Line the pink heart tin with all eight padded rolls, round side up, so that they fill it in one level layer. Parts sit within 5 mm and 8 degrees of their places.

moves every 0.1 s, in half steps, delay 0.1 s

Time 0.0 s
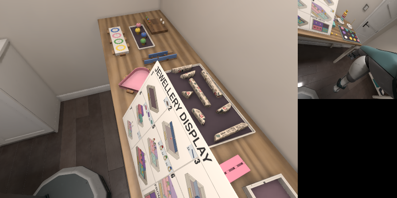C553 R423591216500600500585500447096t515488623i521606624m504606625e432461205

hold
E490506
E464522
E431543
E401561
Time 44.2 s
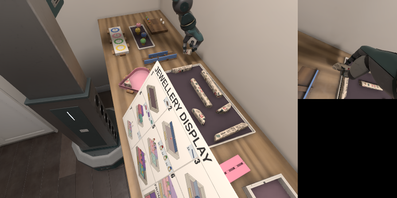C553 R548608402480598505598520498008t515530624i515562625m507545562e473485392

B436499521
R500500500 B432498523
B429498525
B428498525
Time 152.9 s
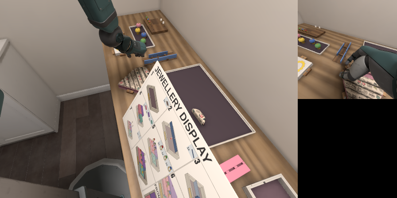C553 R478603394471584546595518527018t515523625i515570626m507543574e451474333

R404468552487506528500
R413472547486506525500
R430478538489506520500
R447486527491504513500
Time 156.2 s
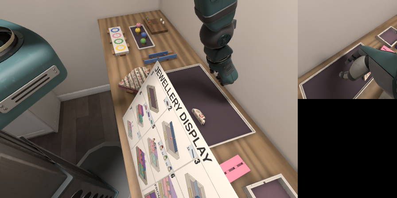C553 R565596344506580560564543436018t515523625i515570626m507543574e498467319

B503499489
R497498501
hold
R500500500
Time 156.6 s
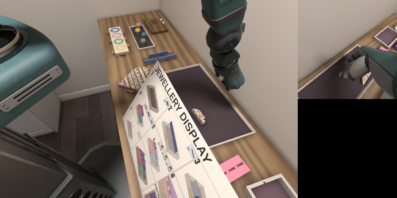C553 R567595341507580560562543435018t515523625i515570626m507543574e499466318

R500500500500500500500
hold
R500500500
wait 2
R492508493505518516500
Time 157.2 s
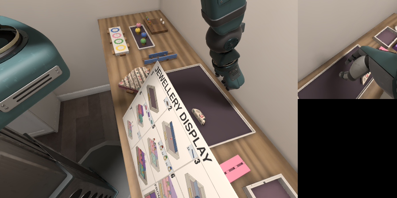C553 R567596341508580560562543435018t515523625i515570626m507543574e499467318

R482516484509538532500
R475522478510556543500
R470526474508566550500
R468528474502572555500
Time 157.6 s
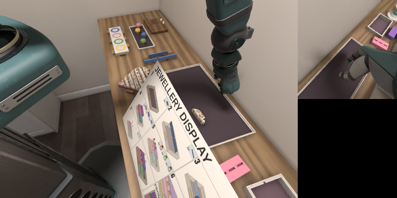C553 R563599338508578563528559424018t515523625i515570626m507543574e500469317

R466528473496574555500
R468526476488574553500
R467526477482574553500
R467526479474572551500
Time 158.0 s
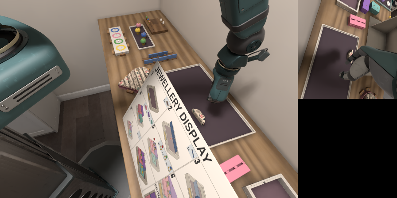C553 R556605332508584554463553424018t515523625i515570626m507543574e504478317

R468526480468568549500
R472524483466560544500
R476522484465550540500
R483516488470538529500
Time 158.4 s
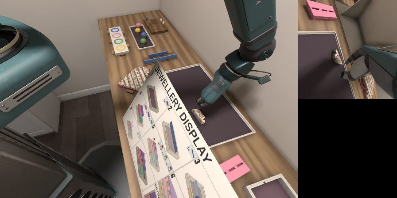C553 R550610327501594534422522441018t515523625i515570626m507543574e508491318

R488512492479524521500
R493506496488512511500
hold
hold
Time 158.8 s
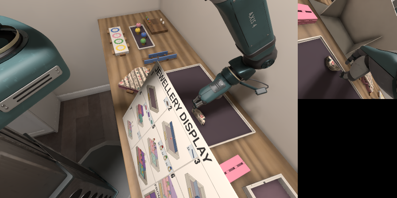C553 R547613325491598519410500456018t515523625i515570626m507543574e509504319

hold
hold
hold
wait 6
R502510492500502500500
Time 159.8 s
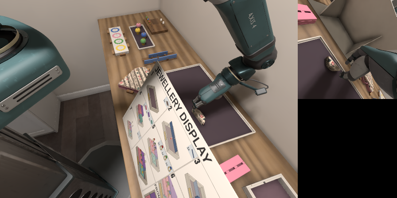C553 R547613325491598519410500456018t515523625i515570626m507543574e509504319

R505522485500504500500
R507534477500506500500
R509538476500506500500
R505536483
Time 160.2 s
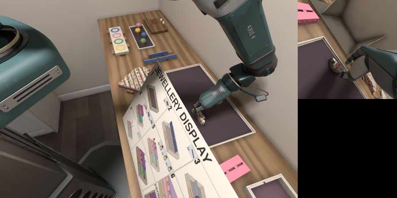C553 R549619321491598519409500460018t515523625i515570626m507543574e510511316

R502530492
R500522500
R502514501
hold
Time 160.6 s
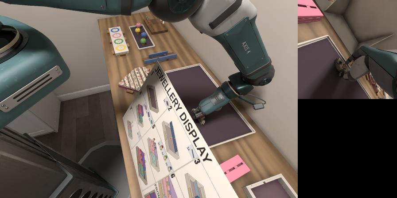C553 R549623320491598520408500460018t515523625i515570626m507543574e509516315

R500502500
hold
hold
Rt500507500i500494500
hold
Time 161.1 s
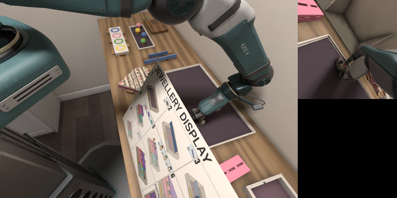C553 R549624320491598520408500460017t515524625i515570626m507543574e509517315

Rt500507500i500494500
Rt500506500i500493500
Rt500503499i500495499
Rt500507497i501491497m500500498
